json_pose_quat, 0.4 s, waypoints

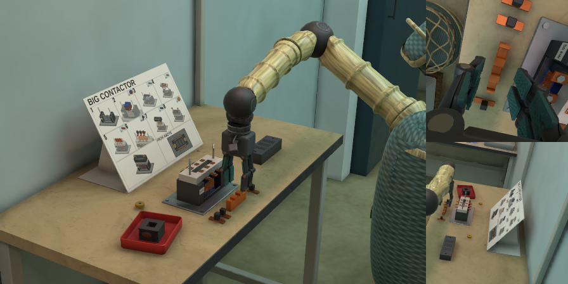R 565 108 78, 0 0 -100, 100 -8 0, 46. Camera -101 1670 937, 39 -83 -40, -90 -44 1
{"arm": {"position": [0.565, 0.108, 0.078], "rotation": [0.001, 0.735, 0.678, 0.001], "gripper": 0.046}}

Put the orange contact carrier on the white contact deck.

{"arm": {"position": [0.565, 0.108, 0.076], "rotation": [0.000, 0.735, 0.678, 0.001]}}
